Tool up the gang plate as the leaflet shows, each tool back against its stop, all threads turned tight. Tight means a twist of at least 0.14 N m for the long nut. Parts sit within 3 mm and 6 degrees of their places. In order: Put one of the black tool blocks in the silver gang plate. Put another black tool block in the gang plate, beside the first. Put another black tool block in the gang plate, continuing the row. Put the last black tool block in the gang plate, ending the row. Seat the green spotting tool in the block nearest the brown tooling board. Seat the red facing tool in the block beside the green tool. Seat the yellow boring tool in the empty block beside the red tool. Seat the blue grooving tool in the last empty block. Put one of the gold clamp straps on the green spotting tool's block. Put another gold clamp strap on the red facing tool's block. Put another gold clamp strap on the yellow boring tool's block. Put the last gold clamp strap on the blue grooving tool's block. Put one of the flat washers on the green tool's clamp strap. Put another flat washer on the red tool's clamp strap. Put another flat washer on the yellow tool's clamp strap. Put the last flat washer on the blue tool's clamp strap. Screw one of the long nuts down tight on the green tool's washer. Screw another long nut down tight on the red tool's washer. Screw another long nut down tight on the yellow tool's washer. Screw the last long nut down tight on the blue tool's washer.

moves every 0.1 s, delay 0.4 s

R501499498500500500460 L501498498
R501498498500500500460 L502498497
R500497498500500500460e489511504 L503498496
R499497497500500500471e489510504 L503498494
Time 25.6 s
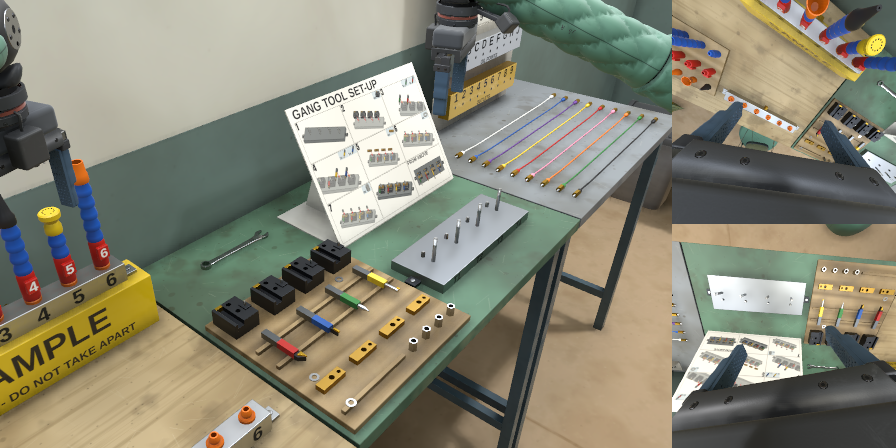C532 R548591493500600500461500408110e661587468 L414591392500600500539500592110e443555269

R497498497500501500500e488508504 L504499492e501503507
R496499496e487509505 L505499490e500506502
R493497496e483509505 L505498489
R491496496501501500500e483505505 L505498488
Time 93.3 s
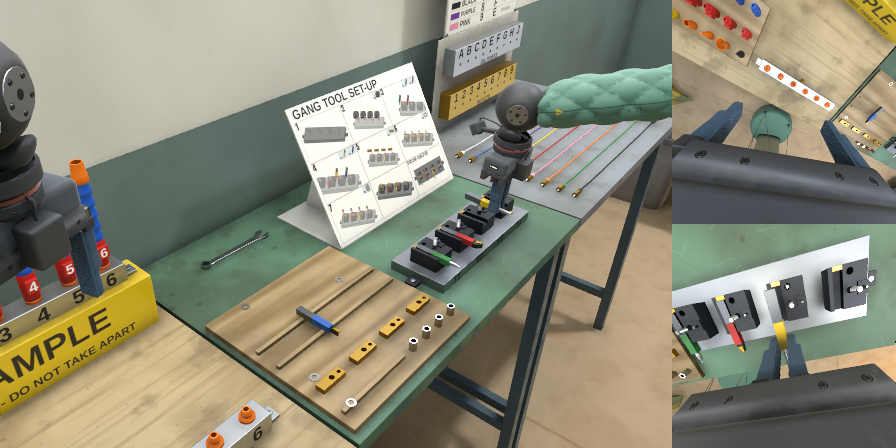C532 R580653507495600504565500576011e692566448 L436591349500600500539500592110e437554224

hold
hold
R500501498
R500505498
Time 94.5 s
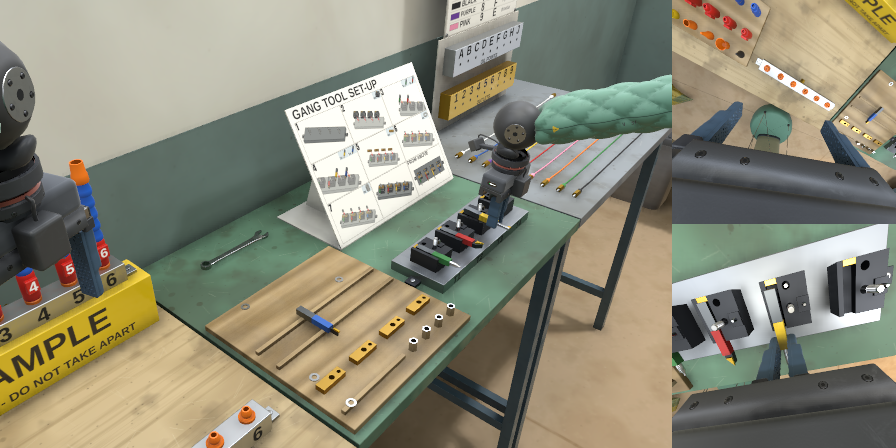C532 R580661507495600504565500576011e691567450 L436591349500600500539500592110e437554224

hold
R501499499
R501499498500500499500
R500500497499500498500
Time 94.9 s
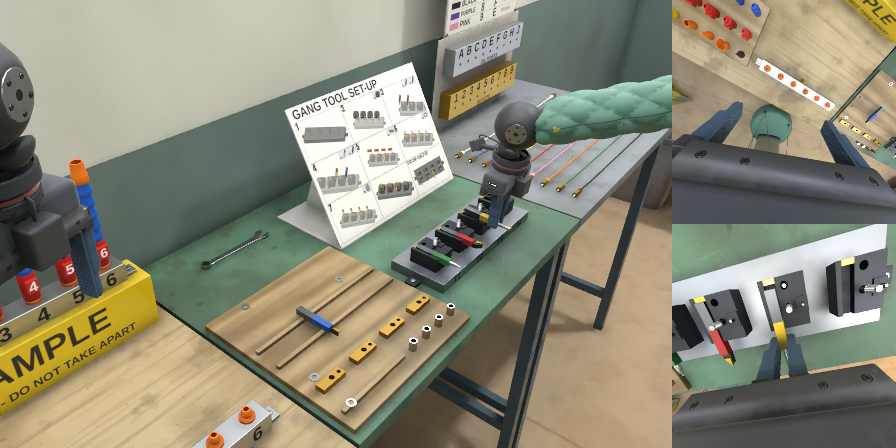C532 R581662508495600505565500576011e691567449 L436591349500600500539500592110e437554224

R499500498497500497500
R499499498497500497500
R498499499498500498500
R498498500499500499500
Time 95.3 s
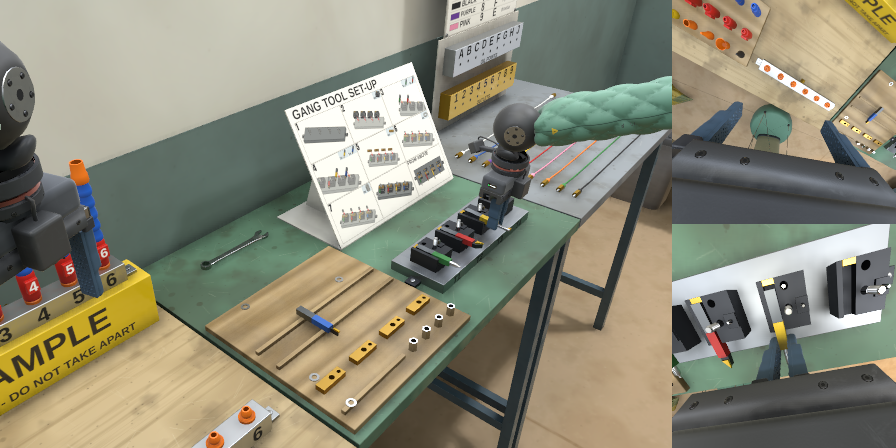C532 R581663508496600504565500576011e690567450 L436591349500600500539500592110e437554224

R498498500
R498498500
hold
hold
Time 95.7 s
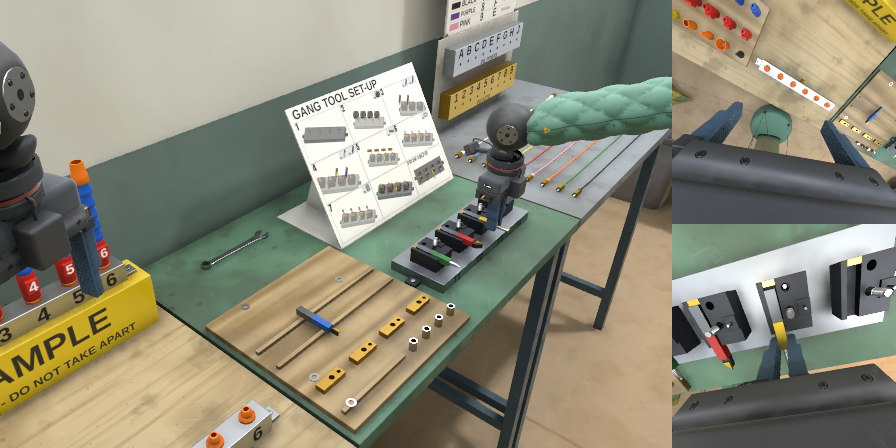C532 R580663508500600500566500576011e688569452 L436591350500600500539500592110e437554224

R500498499500499500510
R500498499500499500509
hold
hold
R501497499
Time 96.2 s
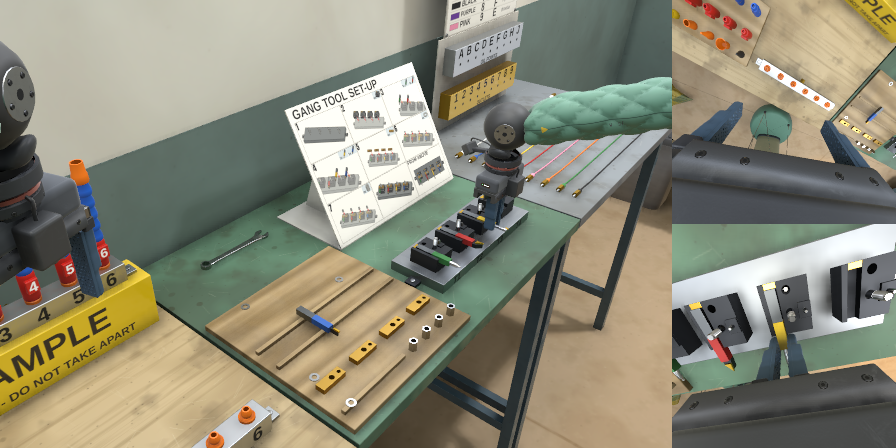C532 R579663508500600500566500575011e687570452 L436591349500600500539500592110e437554224

R501492499
R500486498
R497476496
R492470492500500500504
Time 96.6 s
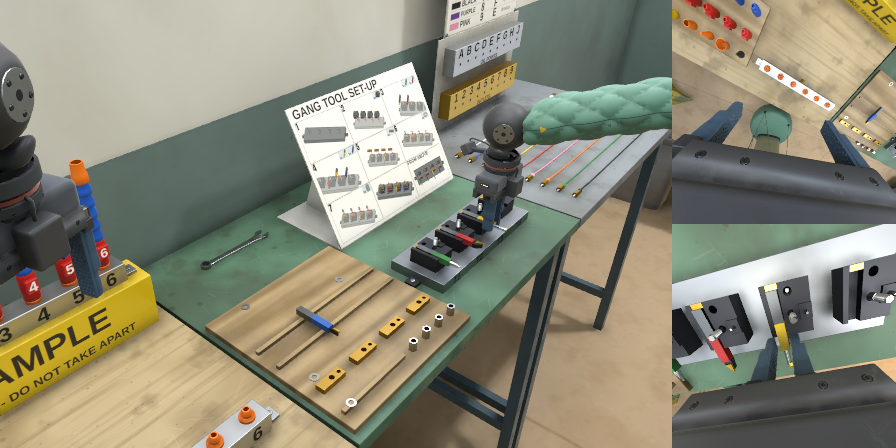C532 R579663508500600500565500576020e687570453 L436591349500600500539500592110e437554224

R481476481
R468487470e482517514
R458496462e477523518
R453498459e471526521
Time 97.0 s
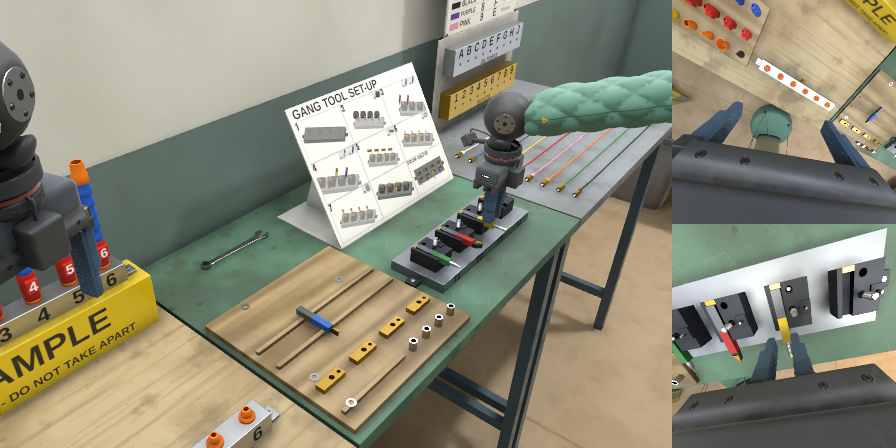C532 R578657508500600500565500576020e688569452 L436591349500600500539500592110e437554223

R452498457e466527522
R451498456e461531523
R453499456e459535522
R451498455
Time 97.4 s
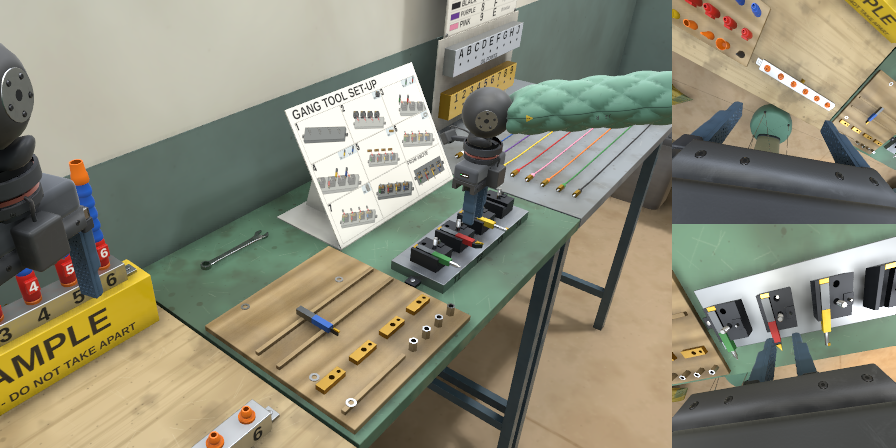C532 R564652495500600500565500576024e684573455 L436591349500600500539500592110e437555224

R452498456
R451498456
R453499457
R452499456
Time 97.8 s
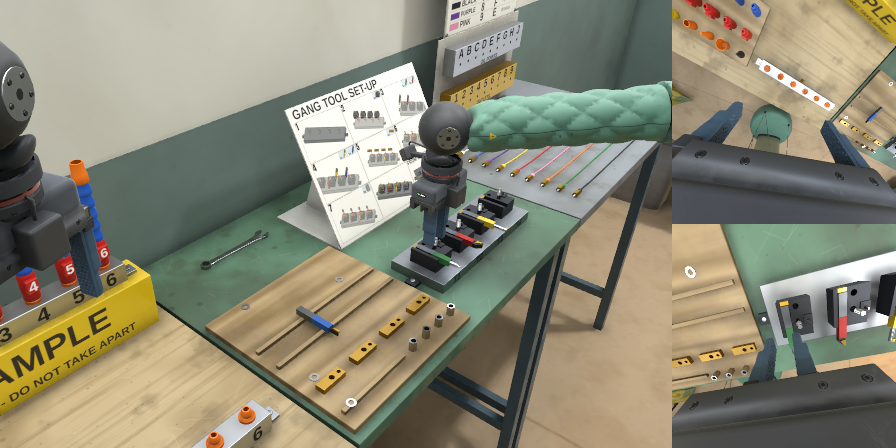C532 R543652477500600500565500576024e670584464 L436591349500600500539500592110e437554224

R452500456
R451503455
R457511460
R463518465
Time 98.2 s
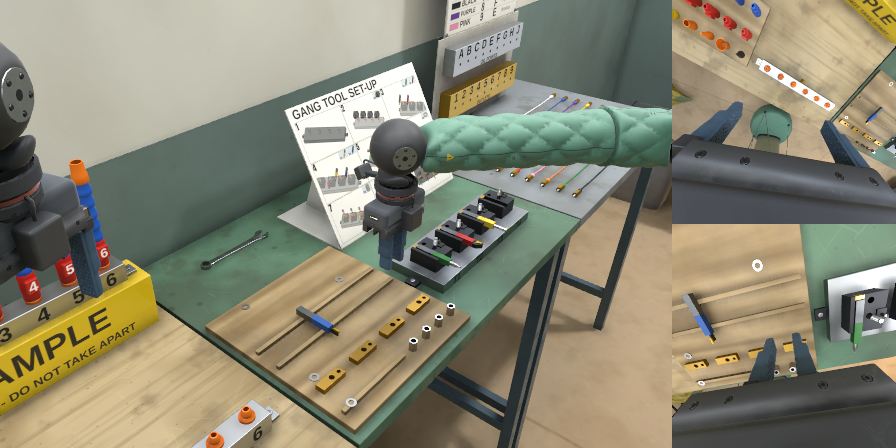C532 R522652459500600500565500576024e650598471 L436591349500600500539500592110e437554224

R477516478
R489510488
R497503495
hold
